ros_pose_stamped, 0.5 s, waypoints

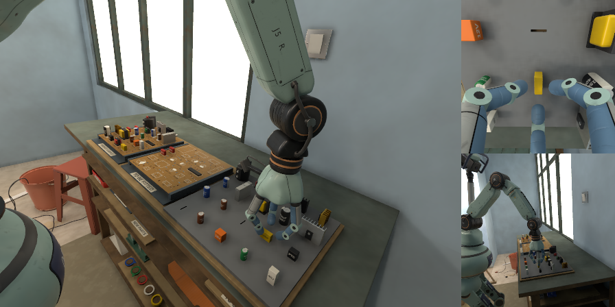R 413 -240 859, 0 0 -100, 86 -50 0, 31, tips 0 -23 147, 20 12 146, -20 12 147. Base. Camera 64 -404 1197, 69 59 -42, 68 -73 9
pose: {position: {x: 0.4127, y: -0.2405, z: 0.8585}, orientation: {x: -0.867, y: -0.498, z: 0.001, w: 0.002}}
gripper: {position: 0.0308}
thumb: {thumb_x: 0.0000, thumb_y: -0.0231, thumb_z: 0.1469}
index: {index_x: 0.0202, index_y: 0.0122, index_z: 0.1462}
middle: {middle_x: -0.0204, middle_y: 0.0118, middle_z: 0.1468}
base: {forward: 0.0000, left: 0.0000, turn_left: 0.000}

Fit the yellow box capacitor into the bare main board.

pose: {position: {x: 0.4136, y: -0.2408, z: 0.8410}, orientation: {x: -0.867, y: -0.499, z: 0.001, w: 0.001}}
gripper: {position: 0.0200}
thumb: {thumb_x: 0.0000, thumb_y: -0.0176, thumb_z: 0.1459}
index: {index_x: 0.0159, index_y: 0.0090, index_z: 0.1464}
middle: {middle_x: -0.0151, middle_y: 0.0091, middle_z: 0.1459}
base: {forward: -0.0002, left: -0.0001, turn_left: 0.000}
